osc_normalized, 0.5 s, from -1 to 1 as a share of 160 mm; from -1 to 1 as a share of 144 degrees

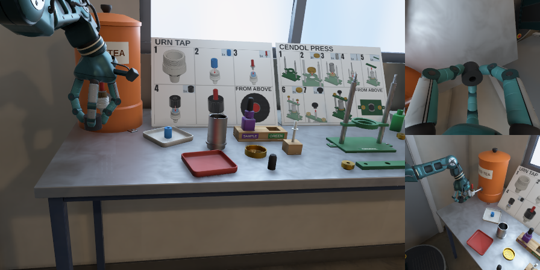R 495 16 96, -10 10 -99, -71 69 14, 32, tips 0 -26 151, 20 12 151, -21 12 151. Base. Camera -236 -262 334, 94 2 -34, 4 -100 5

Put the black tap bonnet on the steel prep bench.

[-0.049, 0.081, -0.396, 0.007, 0.005, -0.010, 0.76, 0.000, 0.000, 0.000, 0.000, 0.006, 0.000, 0.004, 0.010, 0.003, 0.000, 0.000, 0.000]
